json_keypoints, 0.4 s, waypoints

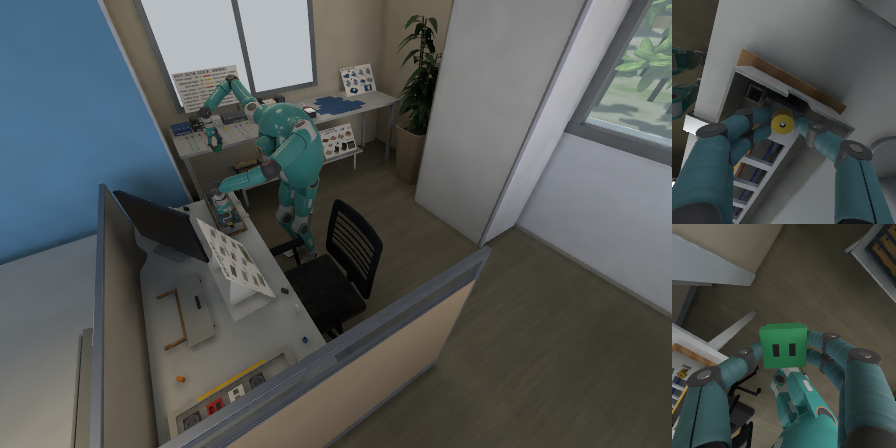R 246 -469 959, 0 -1 -100, -90 -43 1, 42, tips 0 -29 145, 12 29 146, -12 29 146. L 546 126 802, 0 1 -100, 99 17 1, 27, tips 0 22 145, 12 -22 147, -12 -22 146. Base. Camera 979 1378 1815, -54 -53 -66, -68 73 -3
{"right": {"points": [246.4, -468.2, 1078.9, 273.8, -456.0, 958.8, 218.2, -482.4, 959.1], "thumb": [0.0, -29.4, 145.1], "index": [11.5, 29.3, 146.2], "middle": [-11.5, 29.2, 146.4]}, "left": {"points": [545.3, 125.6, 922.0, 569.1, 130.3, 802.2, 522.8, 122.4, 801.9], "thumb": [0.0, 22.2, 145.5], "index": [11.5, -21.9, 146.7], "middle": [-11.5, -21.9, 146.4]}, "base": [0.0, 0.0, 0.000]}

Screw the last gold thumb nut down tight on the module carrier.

{"right": {"points": [246.3, -468.2, 1079.2, 267.1, -459.2, 959.0, 224.9, -479.3, 959.3], "thumb": [0.0, -1.2, 135.0], "index": [11.5, 5.5, 138.4], "middle": [-11.5, 5.5, 138.6]}, "left": {"points": [545.2, 125.3, 922.6, 563.9, 129.0, 802.7, 527.7, 122.9, 802.5], "thumb": [0.0, 17.1, 145.5], "index": [11.5, -16.9, 146.7], "middle": [-11.5, -16.9, 146.4]}, "base": [0.1, -0.1, 0.000]}
